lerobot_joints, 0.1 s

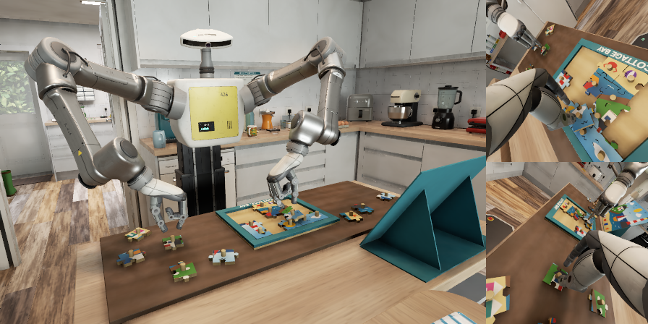R joints 97 76 -139 101 -7 34 65, 536 -313 66, 0 0 -100, 9 100 0, 11, tips 15 31 134, 17 70 136, 7 47 80, -10 43 71. L joints 108 35 -132 90 -18 26 92, 602 20 86, 17 19 -97, 21 95 22, 11, tips 15 -31 134, 16 -70 135, 7 -47 80, -11 -44 71. Torso joints 768. Base. Camera 1256 -472 412, -86 45 -24, 47 88 -3
{"right_j1.pos": 97.0, "right_j2.pos": 75.6, "right_j3.pos": -139.4, "right_j4.pos": 100.7, "right_j5.pos": -7.2, "right_j6.pos": 34.1, "right_j7.pos": 65.2, "right_grip.pos": 10, "right_thumb_x.pos": 15.4, "right_thumb_y.pos": 31.5, "right_thumb_z.pos": 134.2, "right_index_x.pos": 16.6, "right_index_y.pos": 70.0, "right_index_z.pos": 136.0, "right_middle_x.pos": 7.1, "right_middle_y.pos": 46.8, "right_middle_z.pos": 80.0, "right_ring_x.pos": -10.4, "right_ring_y.pos": 43.5, "right_ring_z.pos": 71.4, "left_j1.pos": 108.0, "left_j2.pos": 35.4, "left_j3.pos": -132.5, "left_j4.pos": 89.8, "left_j5.pos": -18.0, "left_j6.pos": 26.0, "left_j7.pos": 91.9, "left_grip.pos": 11, "left_thumb_x.pos": 15.4, "left_thumb_y.pos": -31.2, "left_thumb_z.pos": 134.3, "left_index_x.pos": 16.2, "left_index_y.pos": -69.6, "left_index_z.pos": 135.2, "left_middle_x.pos": 7.1, "left_middle_y.pos": -47.3, "left_middle_z.pos": 80.0, "left_ring_x.pos": -10.6, "left_ring_y.pos": -43.5, "left_ring_z.pos": 71.5, "t1.pos": 767.6, "forward.pos": 0.0, "left.pos": 0.0, "turn_left.pos": 0.0}

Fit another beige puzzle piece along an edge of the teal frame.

{"right_j1.pos": 96.3, "right_j2.pos": 75.7, "right_j3.pos": -138.4, "right_j4.pos": 100.3, "right_j5.pos": -8.0, "right_j6.pos": 34.2, "right_j7.pos": 65.9, "right_grip.pos": 11, "right_thumb_x.pos": 15.2, "right_thumb_y.pos": 31.2, "right_thumb_z.pos": 134.2, "right_index_x.pos": 16.5, "right_index_y.pos": 69.8, "right_index_z.pos": 136.0, "right_middle_x.pos": 7.1, "right_middle_y.pos": 46.9, "right_middle_z.pos": 79.8, "right_ring_x.pos": -10.4, "right_ring_y.pos": 43.5, "right_ring_z.pos": 70.7, "left_j1.pos": 110.4, "left_j2.pos": 35.6, "left_j3.pos": -135.8, "left_j4.pos": 94.1, "left_j5.pos": -18.8, "left_j6.pos": 18.9, "left_j7.pos": 96.8, "left_grip.pos": 11, "left_thumb_x.pos": 15.1, "left_thumb_y.pos": -31.1, "left_thumb_z.pos": 134.3, "left_index_x.pos": 16.0, "left_index_y.pos": -70.0, "left_index_z.pos": 135.2, "left_middle_x.pos": 7.1, "left_middle_y.pos": -47.2, "left_middle_z.pos": 80.0, "left_ring_x.pos": -10.6, "left_ring_y.pos": -43.5, "left_ring_z.pos": 71.6, "t1.pos": 768.1, "forward.pos": -0.1, "left.pos": 0.0, "turn_left.pos": 0.0}
